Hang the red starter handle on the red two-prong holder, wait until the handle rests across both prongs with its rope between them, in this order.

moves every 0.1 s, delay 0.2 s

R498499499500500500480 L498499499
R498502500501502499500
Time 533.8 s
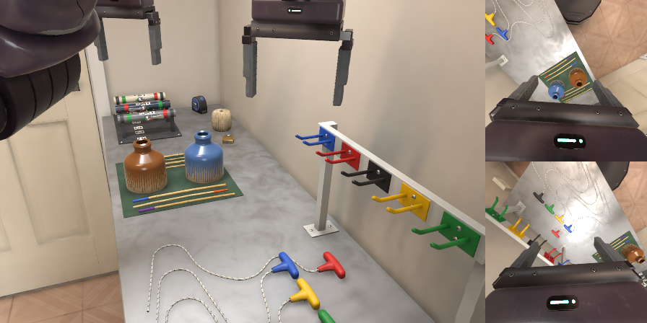C526 R518541380500600499405500531110e497463307 L444542445500600500405500531110e375470411

R499506501504505499500
R500511502506508498500
R501515503507511497500
R501520504508513496500
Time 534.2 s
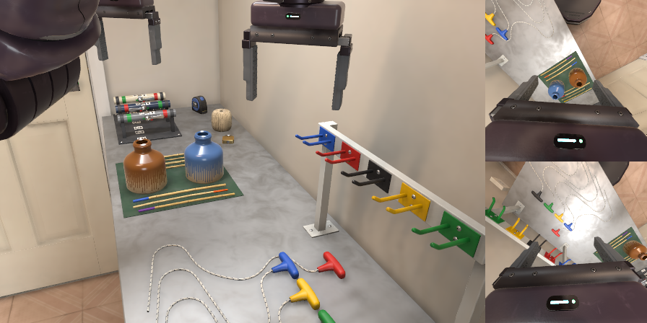C526 R518543381501600503407500536110e498465306 L444542446500600500405500531110e375470411

R501523506509514495500 L498500499
R501526506509515494500
R501528507509515494500
R502530508509515493500
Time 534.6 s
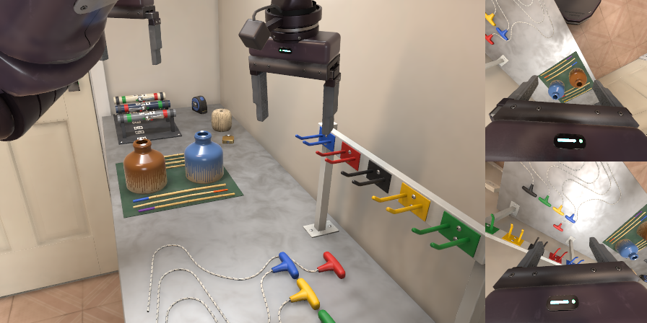C526 R519553383509599514416500554090e503474300 L444542445500600500405500531110e375470411

R503533508509515493500
R503535508508514493500e513513512
R504537508507515492500e517515519
R506541508507515491500e522524526
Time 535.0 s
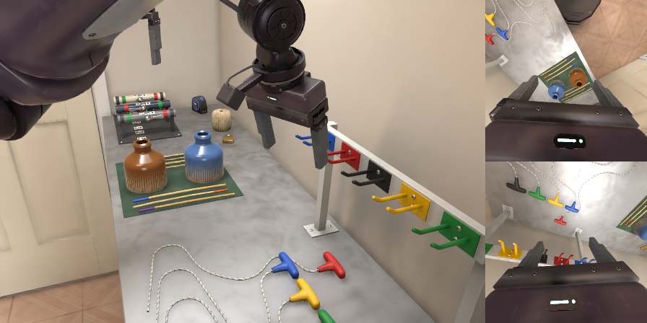C526 R521567387523594523430500572090e508481299 L444542445500600500405500531110e375470411

R508544510506514491500e526538529
R507538508505512493500
R505527504503508495500
R505518502502506496500e511546505
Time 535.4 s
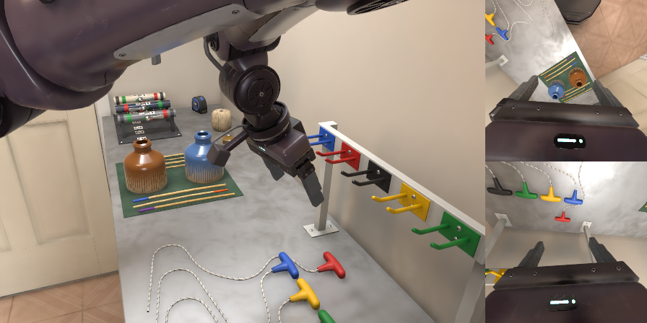C526 R524586391540588525448500585090e517492309 L444542446500600500405500531110e375470411

R506516499502506496500e507567495 Le504502500
R504517501501505496500e502574496
R504520504501504497500e497561501
R507531510502505495500e494555506
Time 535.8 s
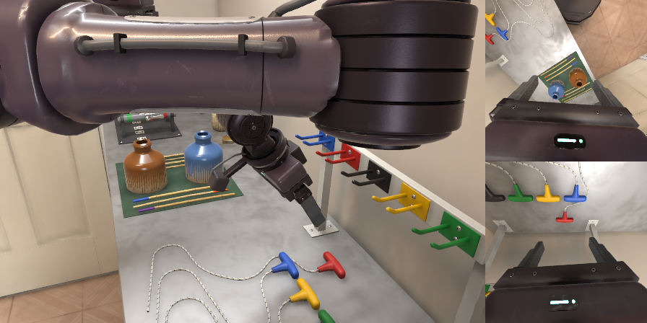C526 R527595393547585523457500590090e522514311 L444542445500600500405500531110e375470411

R512543509502508494500e491551505
R514541510502507495500e490538503
R514537506501505497500
R514528504501503498500
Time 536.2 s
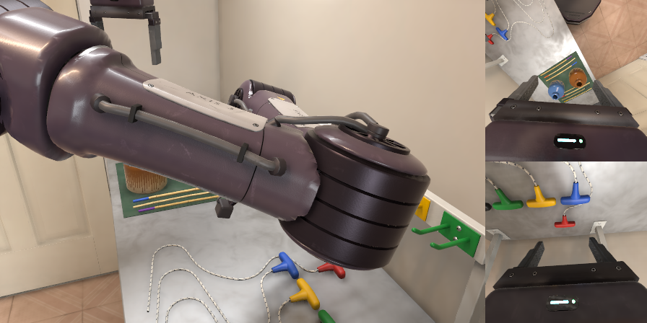C526 R531610397555581520465500594090e520538313 L444542446500600500405500531110e375470412

R511519503501501498500
R506508502
hold
R499498500
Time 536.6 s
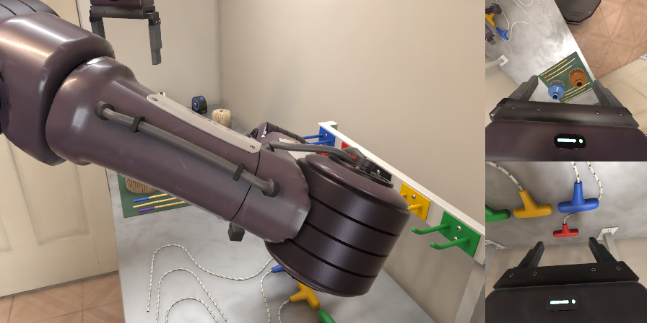C526 R537622399558579518469501595090e517545313 L444542445500600500405500531110e375470412

hold
R500500500
R505504502
R510510503
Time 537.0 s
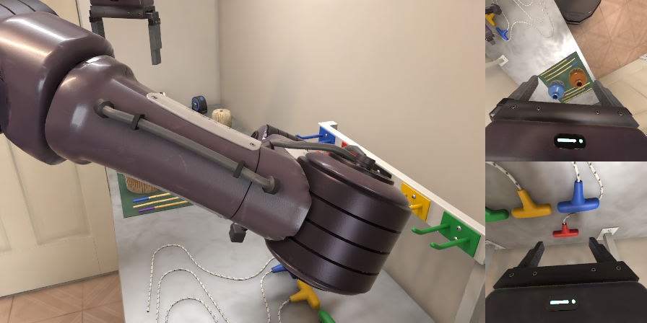C526 R537622399558579519468500595090e517544313 L444542446500600500405500531110e375470412

R515516504
R517518505501499501500
R515517505
R511513504
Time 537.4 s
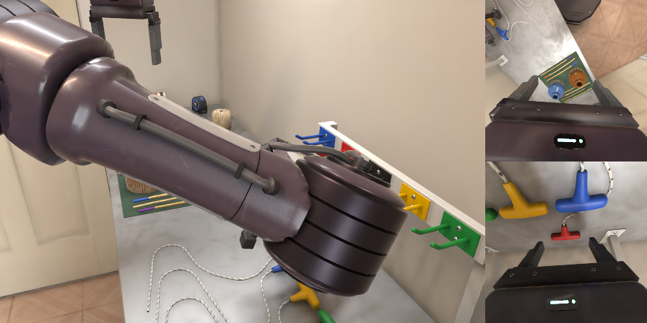C526 R543628401558579519468500595090e517545313 L444542445500600500405500531110e375470411

R506509502
R503505500
R501501500
hold
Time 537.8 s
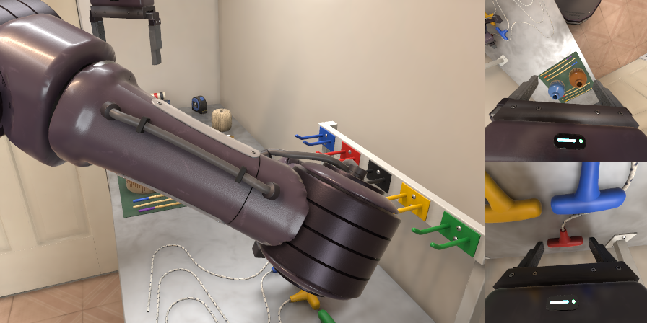C526 R547634402557580520468499595090e516547314 L444542446500600500405500531110e375470412

R499499499
hold
R499499499500500500460
R499499499500500500460
R499498500500500500460
hold
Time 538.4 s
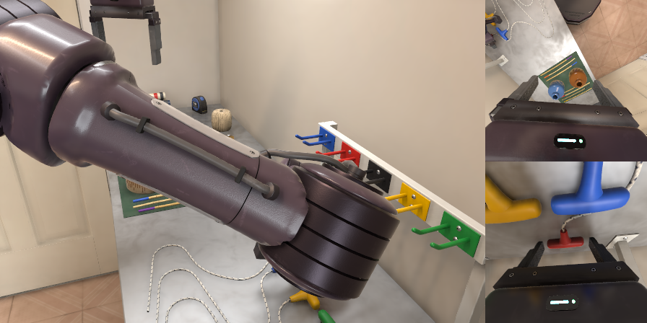C526 R548634402557580520468499595090e516547315 L444542445500600500405500531110e375470412

R499499499500500499460
R499499499500500500460
R499499499500500500490
R499499499500500500490
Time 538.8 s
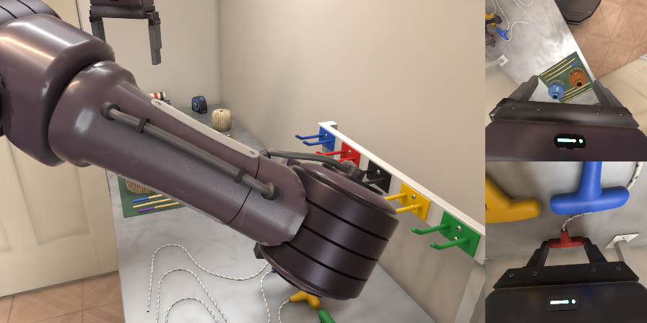C526 R548634402557579520468499595069e516548315 L444542445500600500405500531110e375470412

R498499499500500500490
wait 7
R498498499
hold
hold
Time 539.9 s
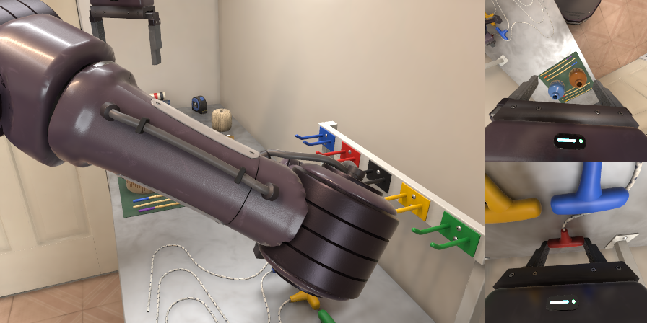C526 R548634402557580520468499595069e516548315 L444542445500600500405500531110e375470412

hold
Re497506499
Re491515495
Re487521491
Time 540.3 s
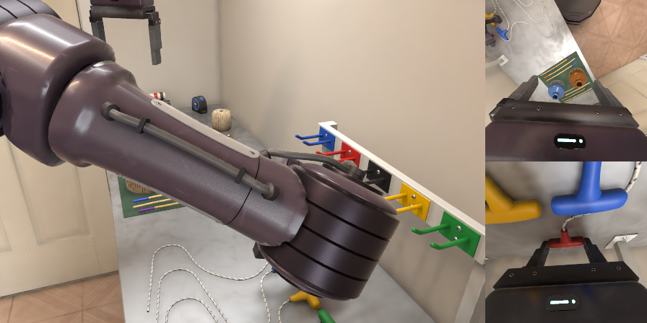C526 R548634402557580520468500595069e516547315 L444542446500600500405500531110e375470412

Re485523491
Re483524491
Re481524492
Re480524494
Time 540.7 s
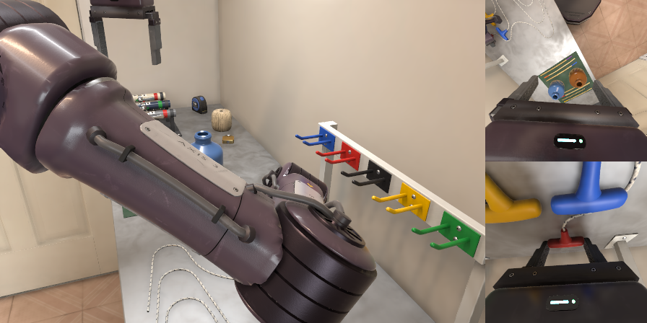C526 R548634402557580520468499595069e512555311 L444542445500600500405500531110e375470412

Re479523495
Re478522496
Re479521498
R499499499e479520500
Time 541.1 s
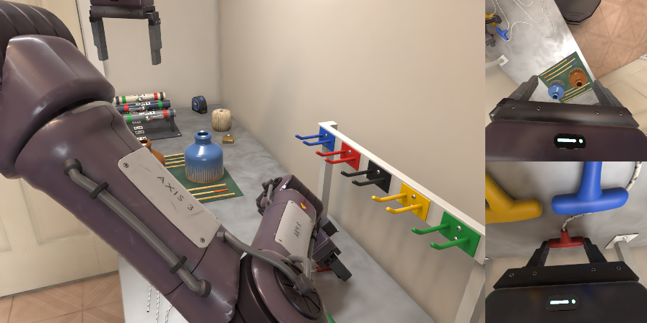C526 R548634402557580520468499595069e503565307 L444542445500600500405500531110e375470411

Re479519502
Re479517503
Re479516505
Re479515506
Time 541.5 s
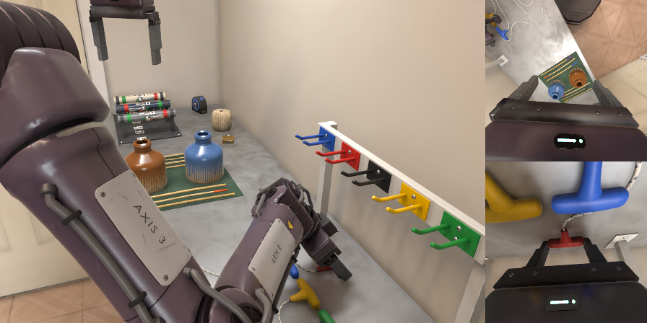C526 R548634402557580520468499595069e493574306 L444542445500600500405500531110e375470411

R498499499e479515508
Re479514509
Re479514511
Re479513513
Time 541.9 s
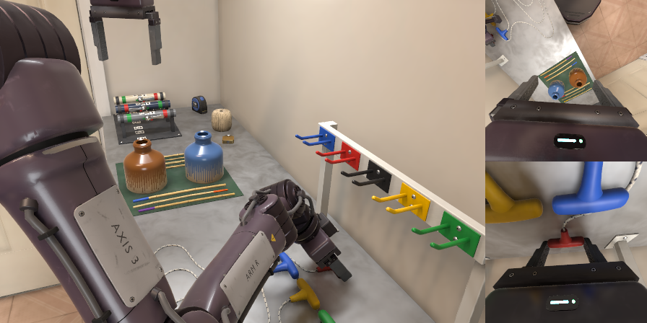C526 R547634402557580520468499595069e483581307 L444542445500600500405500531110e375470412

Re479512515
Re479510516
Re479510518
Re479509519
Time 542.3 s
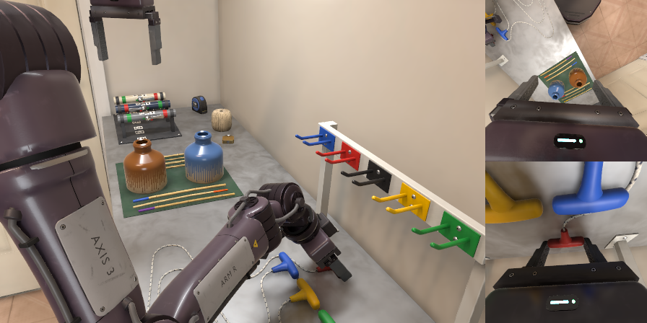C526 R548634402557580520467499595069e473586312 L444542446500600500405500531110e375470411

R497492499501501497500e488505510
R494481498502501494500e500499495
R491472496502500491500
R488467496504500488500
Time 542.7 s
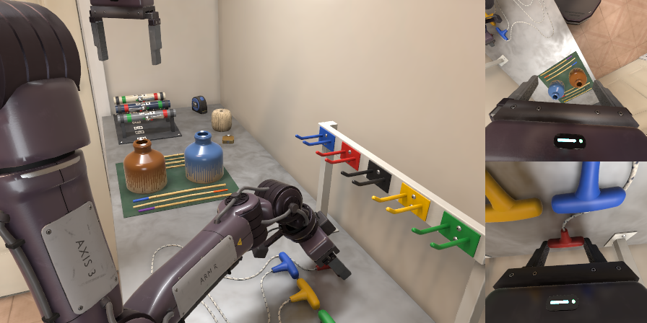C526 R547632402559578521468499595069e464590318 L444542446500600500405500531110e375470411

R486465496505500486500
R485464497505500484500
R485465497505500484500
R485467497505500484500
